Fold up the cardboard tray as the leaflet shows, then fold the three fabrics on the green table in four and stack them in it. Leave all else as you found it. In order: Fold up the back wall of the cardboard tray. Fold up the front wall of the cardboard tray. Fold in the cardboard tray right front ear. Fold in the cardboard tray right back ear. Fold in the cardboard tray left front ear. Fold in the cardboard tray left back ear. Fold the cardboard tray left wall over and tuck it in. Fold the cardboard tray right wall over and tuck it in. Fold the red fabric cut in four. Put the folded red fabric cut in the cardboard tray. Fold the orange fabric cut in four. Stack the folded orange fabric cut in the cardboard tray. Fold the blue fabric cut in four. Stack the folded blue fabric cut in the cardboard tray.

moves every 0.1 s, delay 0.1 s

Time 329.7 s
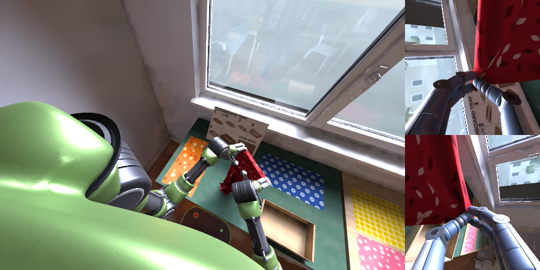C556 R581666294586533539533406507000t500491645i512499646m488501646e562656195 L560667340586533539467594493000t500509643i512497646m488499644e457659266

R505459501506498487500 L501459499506498487500
R504460501505498488500 L501459500506497488500
R504460501506498488500 L500460499506497488500
R505460501506498488500 L501460499506498488500
R505462500506498488500 L501463499505498489500
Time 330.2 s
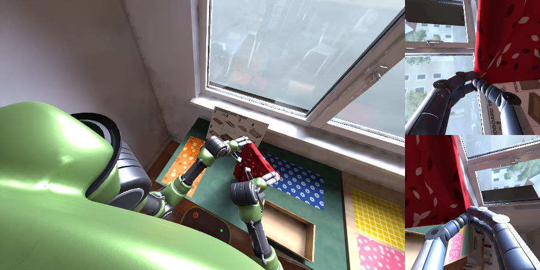C556 R583651295589517543518402501000t500491645i512499646m488501646e563656196 L561651340589516543482598499000t500509643i512497646m488499644e456659264

R503473500 L500473499504499492500
L500485499
R500495499
hold
hold
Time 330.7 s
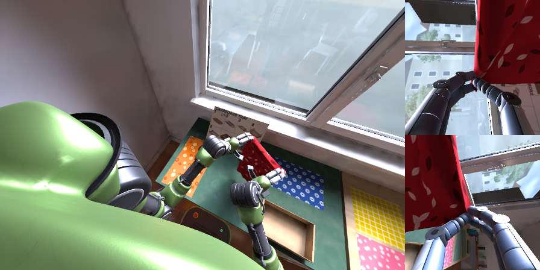C556 R584644296589509545511401498000t500491645i512499646m488501646e563657197 L561644340589509544489599502000t500509643i512497646m488499644e455659264

hold
hold
hold
R499499498
L498499499
